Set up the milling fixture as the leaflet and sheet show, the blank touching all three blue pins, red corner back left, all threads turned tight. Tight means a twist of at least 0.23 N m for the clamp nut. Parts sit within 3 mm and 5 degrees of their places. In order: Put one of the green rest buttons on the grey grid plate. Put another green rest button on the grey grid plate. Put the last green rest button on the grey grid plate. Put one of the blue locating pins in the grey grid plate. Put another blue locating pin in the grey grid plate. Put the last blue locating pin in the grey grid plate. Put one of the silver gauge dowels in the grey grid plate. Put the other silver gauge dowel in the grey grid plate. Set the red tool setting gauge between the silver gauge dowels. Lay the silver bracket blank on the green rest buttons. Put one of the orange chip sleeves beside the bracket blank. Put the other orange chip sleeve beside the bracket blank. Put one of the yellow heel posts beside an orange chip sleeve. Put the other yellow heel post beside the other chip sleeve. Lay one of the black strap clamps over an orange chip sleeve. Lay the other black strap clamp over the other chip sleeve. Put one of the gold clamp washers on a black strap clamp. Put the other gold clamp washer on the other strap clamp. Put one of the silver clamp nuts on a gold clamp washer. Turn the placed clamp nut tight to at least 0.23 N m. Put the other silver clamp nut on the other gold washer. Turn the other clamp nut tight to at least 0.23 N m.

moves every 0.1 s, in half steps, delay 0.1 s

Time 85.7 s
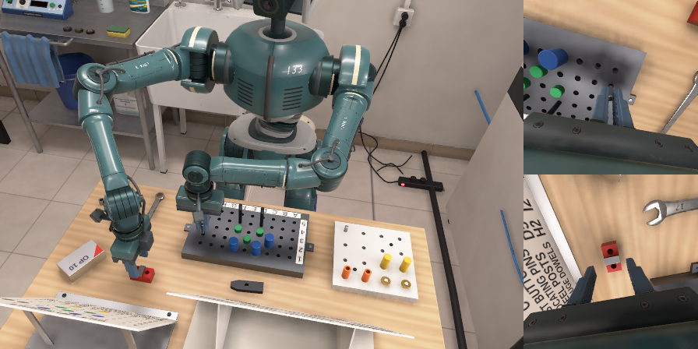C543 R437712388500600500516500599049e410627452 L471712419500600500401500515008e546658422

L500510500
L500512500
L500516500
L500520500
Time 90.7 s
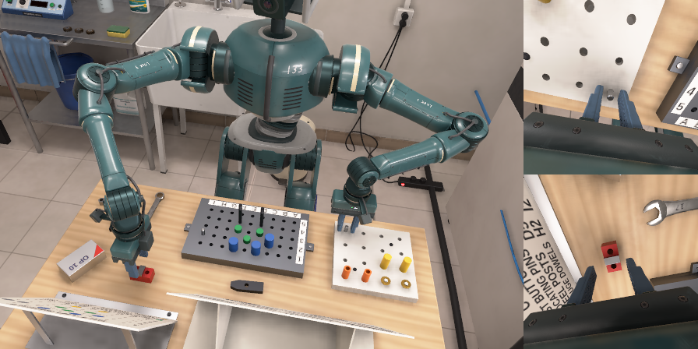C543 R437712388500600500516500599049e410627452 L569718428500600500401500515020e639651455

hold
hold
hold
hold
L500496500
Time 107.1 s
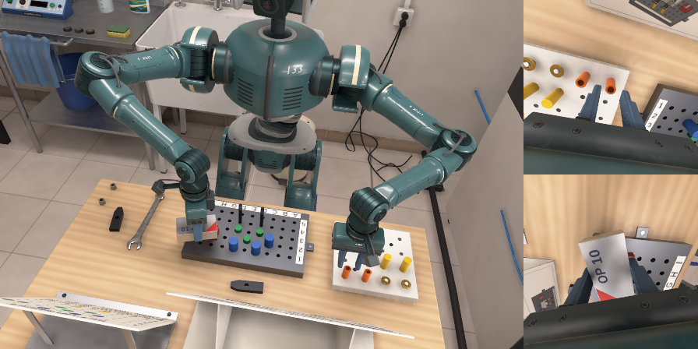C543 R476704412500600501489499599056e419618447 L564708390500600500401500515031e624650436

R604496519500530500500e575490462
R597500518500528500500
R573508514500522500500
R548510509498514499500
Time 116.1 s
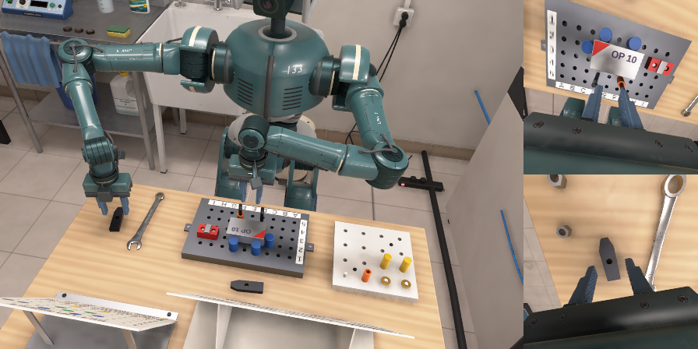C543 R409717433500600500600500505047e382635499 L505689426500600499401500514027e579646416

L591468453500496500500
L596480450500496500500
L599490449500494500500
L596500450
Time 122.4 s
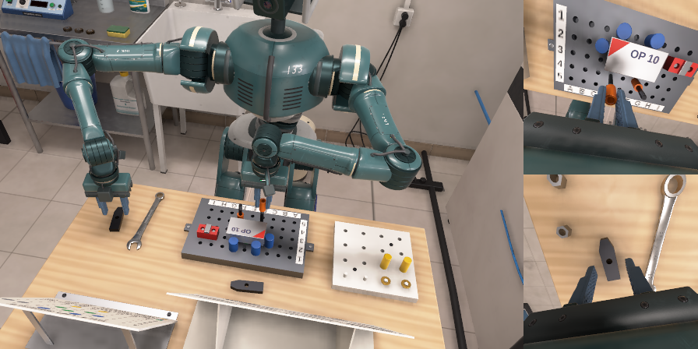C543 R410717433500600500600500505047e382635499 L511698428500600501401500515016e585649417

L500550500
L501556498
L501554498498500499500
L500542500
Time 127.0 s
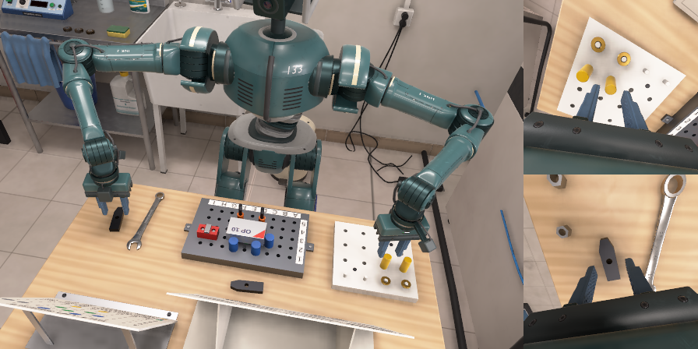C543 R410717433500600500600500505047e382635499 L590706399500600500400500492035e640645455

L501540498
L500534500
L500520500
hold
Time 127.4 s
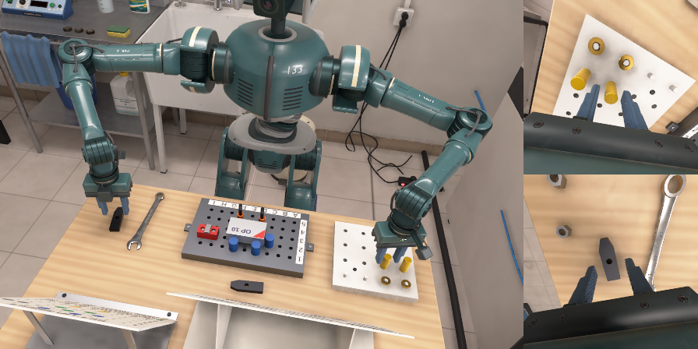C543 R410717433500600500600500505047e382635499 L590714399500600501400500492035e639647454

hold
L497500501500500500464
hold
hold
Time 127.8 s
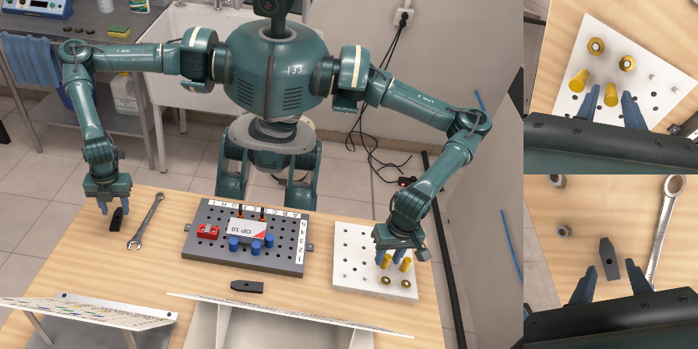C543 R410717433500600500600500505047e382635499 L590714399500600500400500492028e639647454

hold
hold
hold
L500498500
L500482500
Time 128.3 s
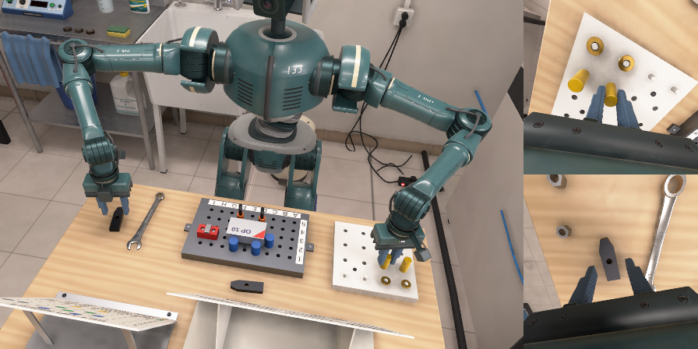C543 R410717433500600500600500505047e382635499 L590714399500600500400500492019e639647454

L497462501
L483440507
L463426515499502502500
L438426525500506500500
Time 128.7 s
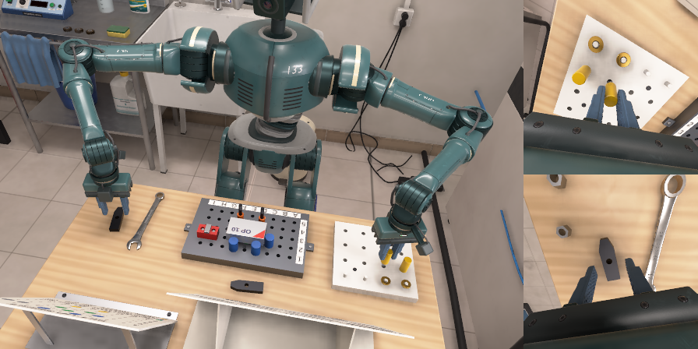C543 R410717433500600500600500505047e382635499 L588705400500600500400500492019e639644454

L421436533500506500500
L411450538500506500500e470488455
L404458540500508500500e465488449
L401464541500508500500e455494442
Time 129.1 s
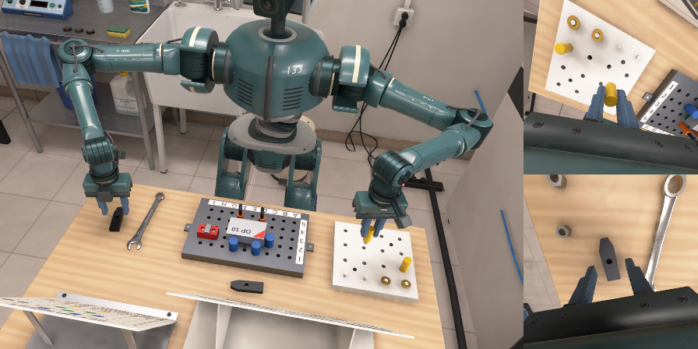C543 R410717433500600500600500505047e382635499 L573694406500600500400500496019e636643448

Re501494498 L400468542502508501500e443500438
L400474542502508501500e432500436
R500500500 L397480543502506501500e424496435
L396488545500506500500
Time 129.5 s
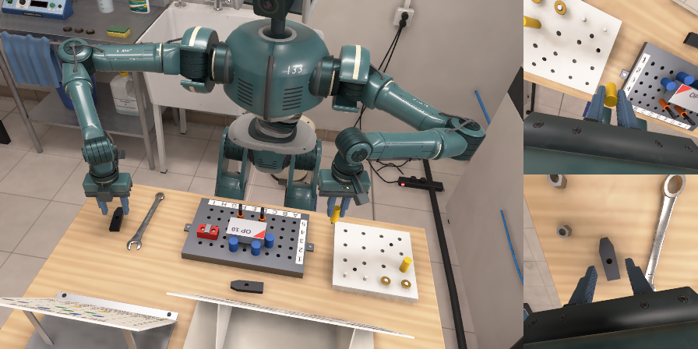C543 R410716433500600500600500505047e382635499 L552686415500600500400500502019e624642435

L397490543500508500500
L397494543502508501500
L397502543502508501500
L398512541499508502500
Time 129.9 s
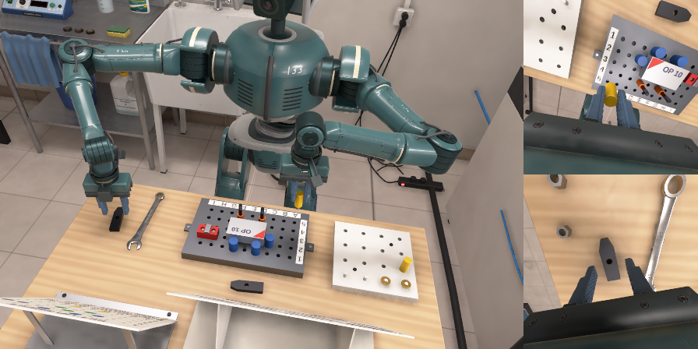C543 R410716433500600500600500505047e382635499 L528685425501600500400501507019e599642420

L398522541499508502500
L405538541500506500500
L413552537500506500500
L428570530
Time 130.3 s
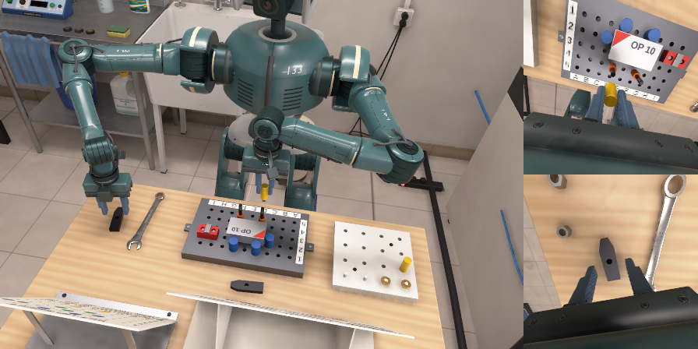C543 R410717433500600500600500505047e382635499 L507691434501600500401501513019e576646415

L449578521501504503500
L472570512
L491552503
L498528499
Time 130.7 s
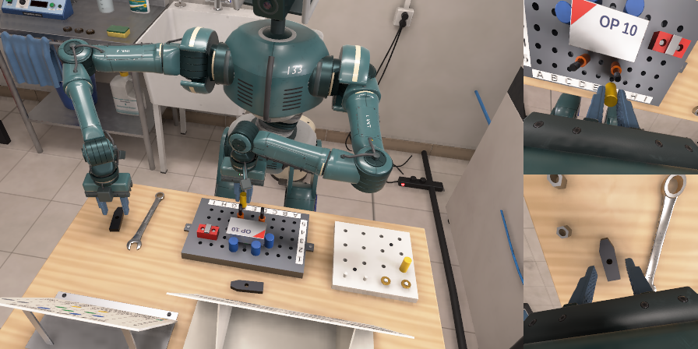C543 R409717433500600500600500505047e382635499 L497704438500600500401500515019e569652416

hold
hold
hold
L502502501
L502506501
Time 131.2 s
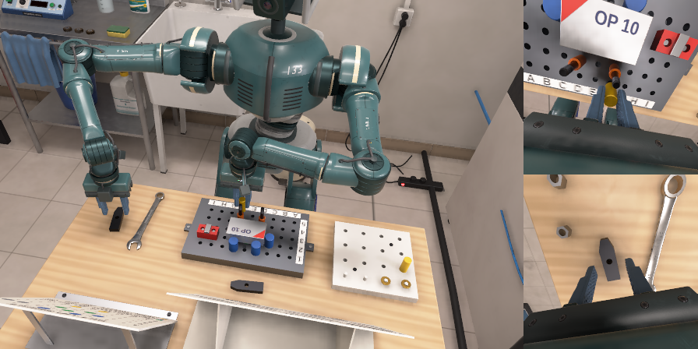C543 R410717433500600500600500505047e382635499 L497708438500600500401500515019e569654417

L502510501
L501512498
L500514500
L500514500
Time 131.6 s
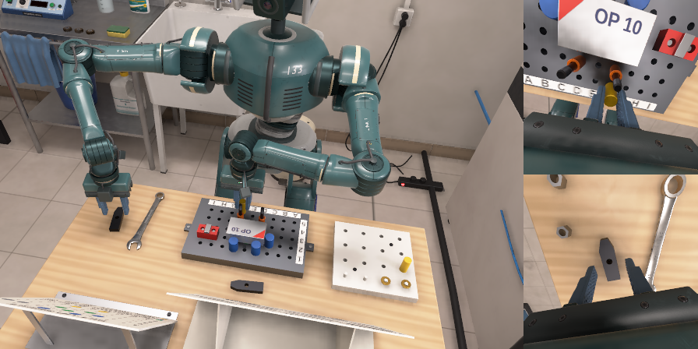C543 R410717433500600500600500505047e382635499 L497710438500600500401500515019e570655417

L500514500
L500512500
L500508500
hold
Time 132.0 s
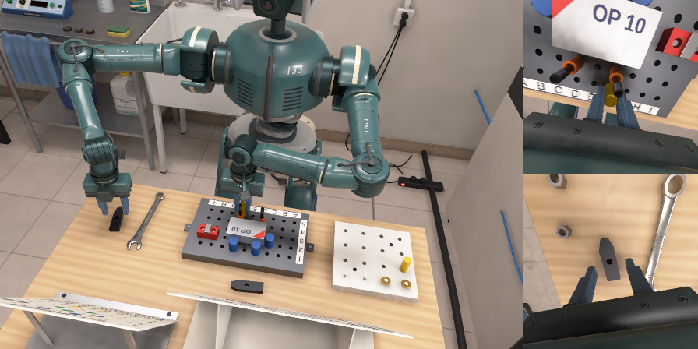C543 R410717434500600500600500505047e382635499 L497713438500600500401500515019e570656417

hold
L500504500498500499510
hold
hold
hold
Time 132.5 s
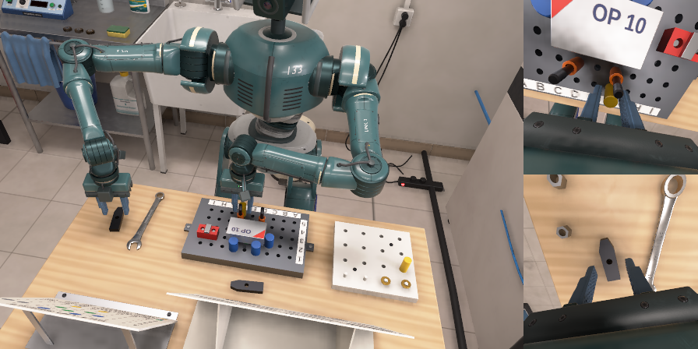C543 R409717434500600500600500505047e382635499 L497713438500600500401500515029e569656417

L500488500
L500470500
L507450497
L519436494502498501500
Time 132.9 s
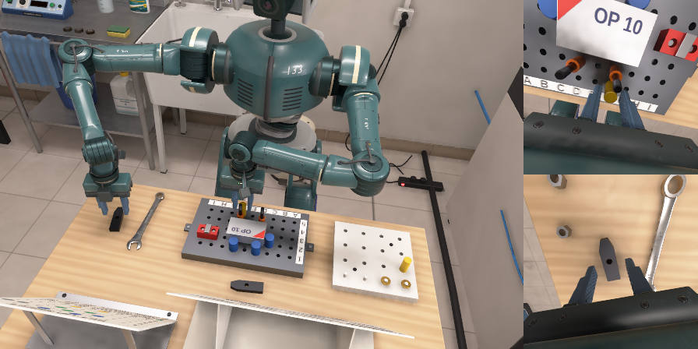C543 R409717433500600500600500505047e382635499 L498707438500600500401500515029e570653417

L544434482500496500500
L574446471500492500500
L594462463500490500500
L603474460500488500500
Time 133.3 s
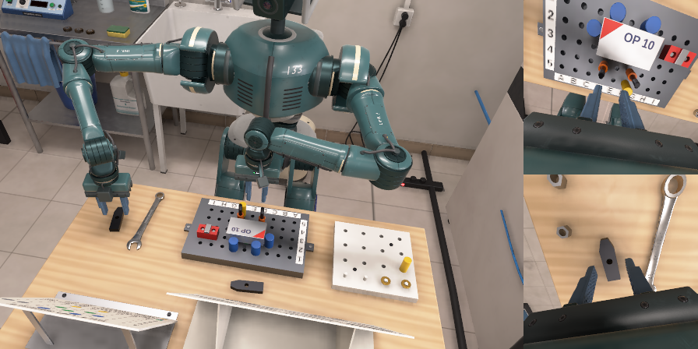C543 R409717433500600500600500505047e382635499 L509697433500600500401500511029e579648416

L606482459501488498503
L607488458501490498500
L607494458501490498500
L606498459500488500500
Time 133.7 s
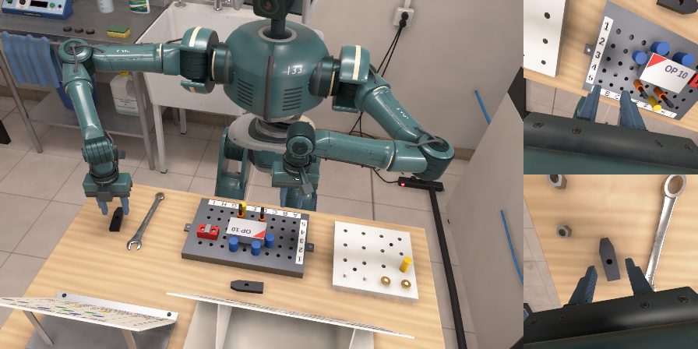C543 R410717433500600500600500505047e382635499 L531693425500600500400500503032e604645422

L607500458500488500500
L607502458501488498500
L606504459499488497500e575484567
L606508459498488499500
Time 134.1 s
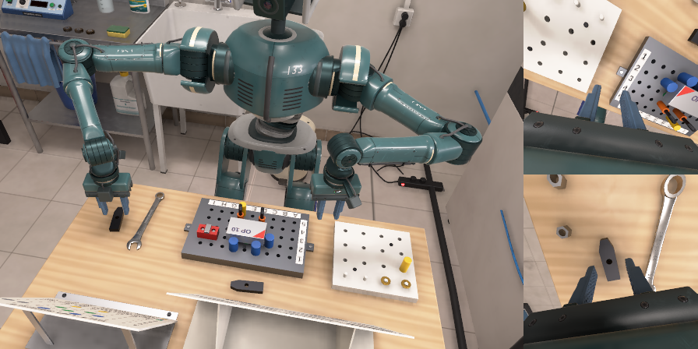C543 R410717434500600500600500505047e382635499 L554693416500600501400500494032e624644436

L607510458500488500500
L607512458500488500500
L605516458500488500503
L603520460498490499500
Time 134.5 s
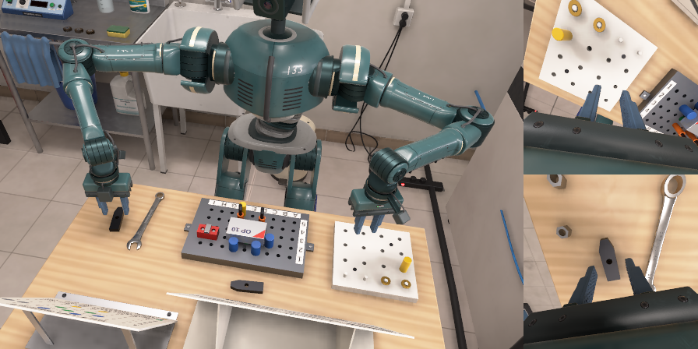C543 R410717433500600500600500505047e382635499 L579696406499600500401499484033e639642453

L603526460499490497500
L597532462499490497500
L579538470500490500500
L550538481
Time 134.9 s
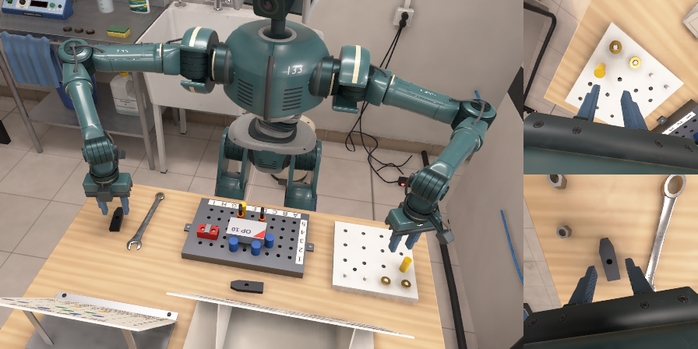C543 R410717433500600500600500505047e382635499 L598702399500600500402500478035e642642459

L524528490
hold
hold
hold
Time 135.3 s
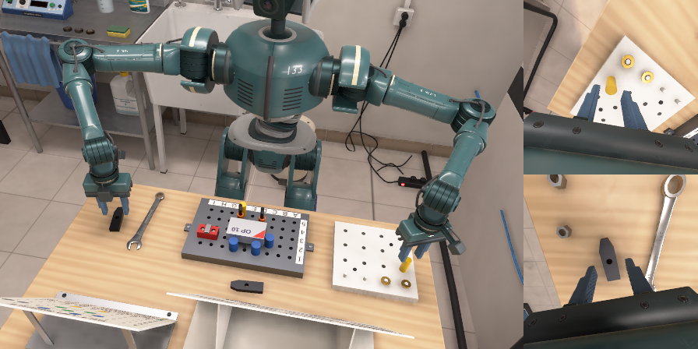C543 R410717433500600500600500505047e382635499 L603706397500600500403500477035e642643460

L500500500
L500504500
L500516500
L498530499
L498536499
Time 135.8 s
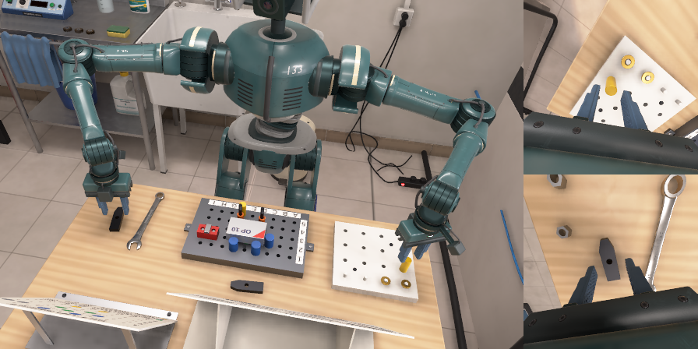C543 R410717434500600500600500505047e382635499 L603708397500600500403500477035e642643460

L499534502
L500522500
hold
L500500500498498499500
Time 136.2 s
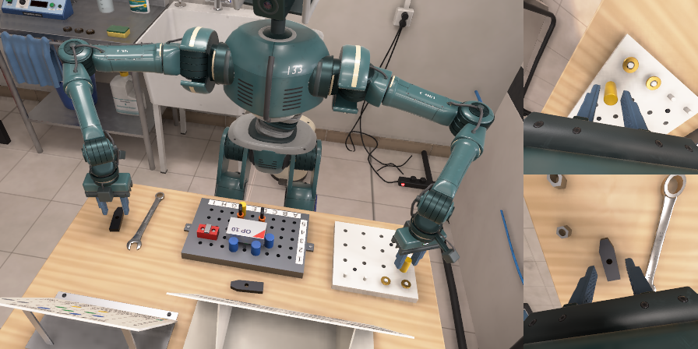C543 R410717433500600500600500505047e382635499 L602714397500600500403500477035e642645459

L500498500500498500465
L500498500500500500500
L500500500
hold
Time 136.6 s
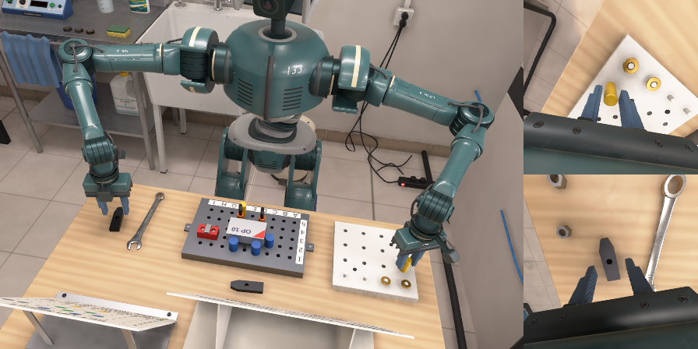C543 R410717433500600500600500505047e382635499 L602714397500600500403500476020e642645459

hold
hold
L500498500
L500482500
L493464503
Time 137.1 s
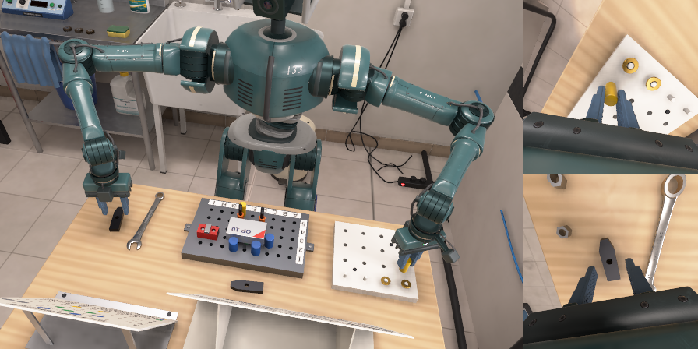C543 R410717433500600500600500505047e382635499 L602714397500600500403500476019e642645459

L465460515500504500500
L432466528500508500500e493492485
L408476538500512500500e487494474
L400486542500514500500
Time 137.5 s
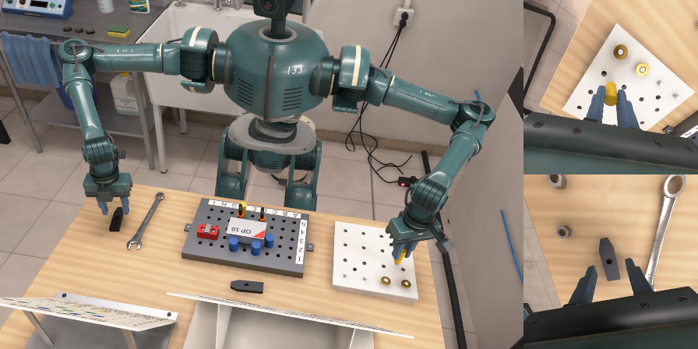C543 R410716434500600500600500505047e382635499 L595707400500600500402500479019e642644459

L396492545502514501500
L393494545502512501500
L395496546500512500500
L396496545500514500500
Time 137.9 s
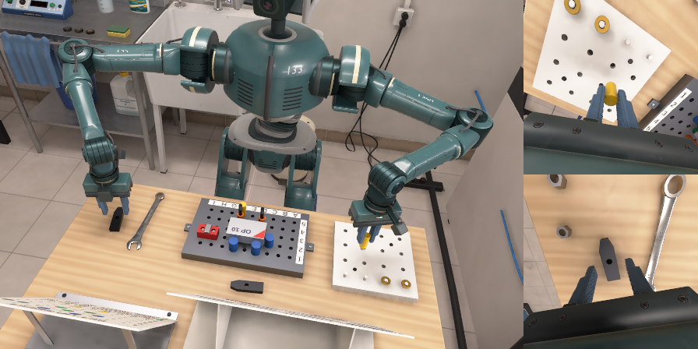C543 R410717433500600500600500505047e382635499 L573705409500600500401500488019e637645450

L393498545502514501500
L393500545502514501500
L393500545500514500500
L393500545500512500500e412512434
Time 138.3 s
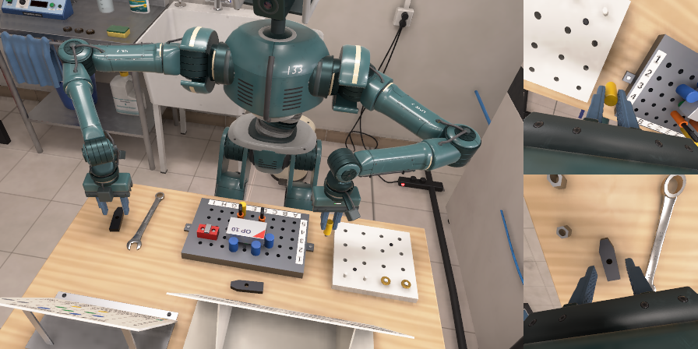C543 R410717433500600500600500505047e382635499 L551704419500600500400500498019e624649436

L396502545500512500500
L396504545499514502500
L398506546501514503500
L404508543502512501500
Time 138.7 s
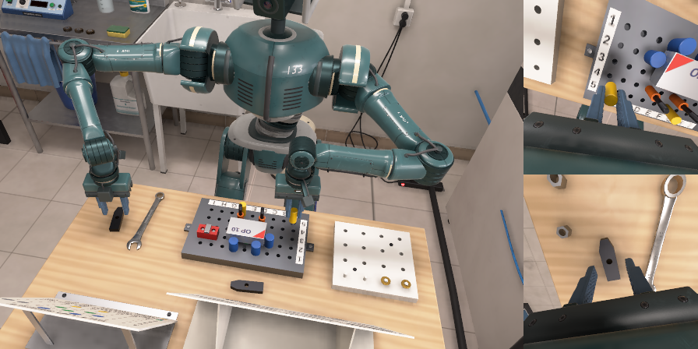C543 R410717433500600500600500505047e382635499 L529705428500600500400501508019e604652423

L428512530500508500500
L452514520500506500500
L479510510
hold
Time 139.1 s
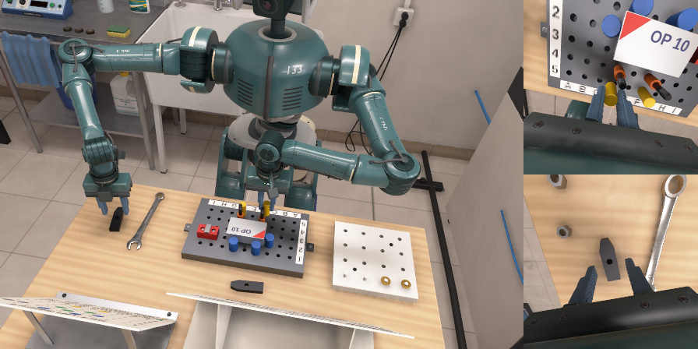C543 R409717433500600500600500505047e382635499 L513707435501600500401501515019e586655418

L500500500
hold
hold
L500502500
L498504499
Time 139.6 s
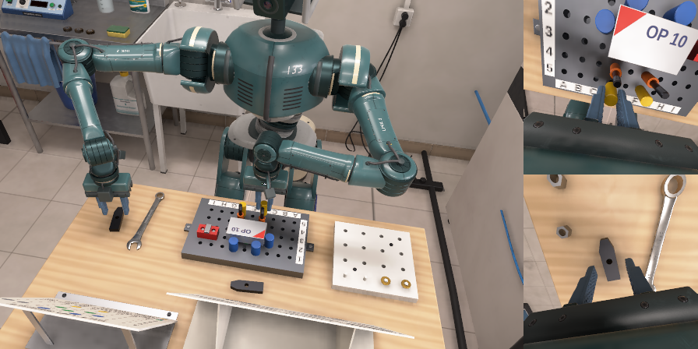C543 R410717433500600500600500505047e382635499 L512708436500600500401500515019e585655418

L498508499
L500510500
L500514500
L500516500
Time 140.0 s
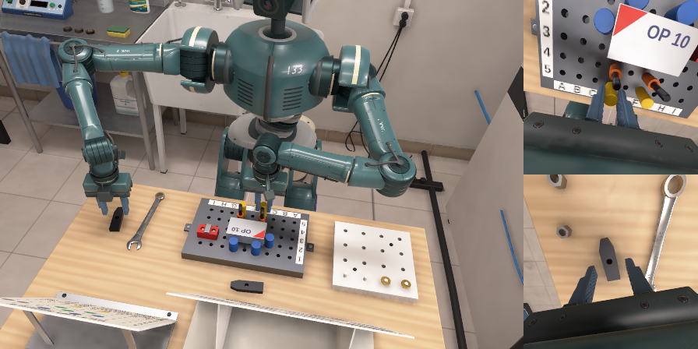C543 R409717433500600500600500505047e382635499 L512709436500600500401500515019e585656418

L500514500
L500512500
hold
hold
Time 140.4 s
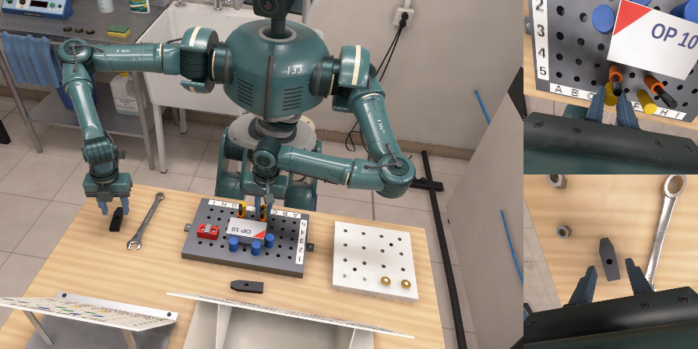C543 R410717434500600500600500505047e382635499 L512712436500600500401500515019e585658419

hold
R497516501500502500500
R497530501
R497536501
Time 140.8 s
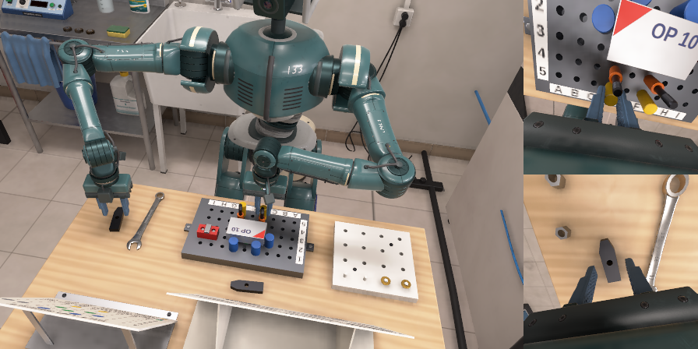C543 R409719434500600500600500505047e382635499 L512712436500600500401500515019e585658419

R498532499500500500460 L500504500500500500510
R500520500500500500460
R500506500500500500460e499508502
hold
